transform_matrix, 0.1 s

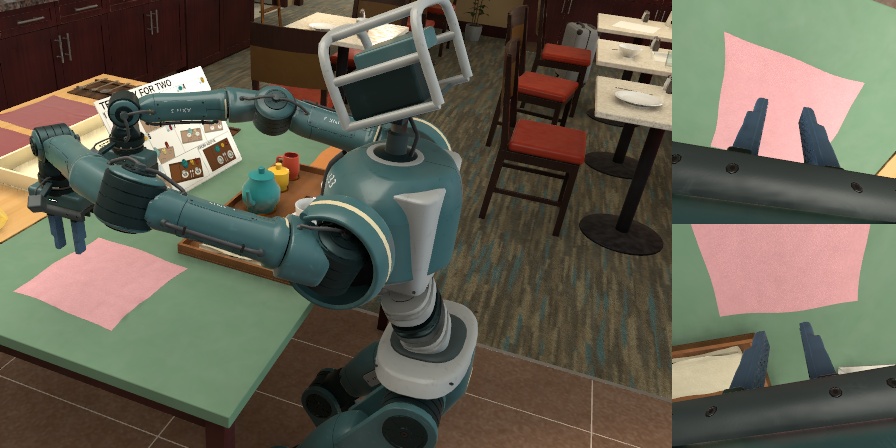R 589 26 145, 0 0 -100, 100 7 0, 33. L 580 225 145, 0 -1 -100, 100 6 0, 34. Base. Camera -221 1007 810, 29 -82 -49, -93 -37 8
right matrix: -0.067 0.998 -0.004 0.589 0.998 0.067 0.003 0.026 0.003 -0.003 -1.000 0.145; gripper: 0.033
left matrix: -0.063 0.998 -0.002 0.580 0.998 0.063 -0.012 0.225 -0.012 -0.003 -1.000 0.145; gripper: 0.034
base: 0.000 0.000 0.000

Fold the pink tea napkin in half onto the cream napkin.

right matrix: 0.003 1.000 -0.003 0.592 1.000 -0.003 0.003 0.034 0.003 -0.003 -1.000 0.145
left matrix: 0.007 1.000 0.004 0.596 1.000 -0.007 -0.007 0.233 -0.007 0.004 -1.000 0.145
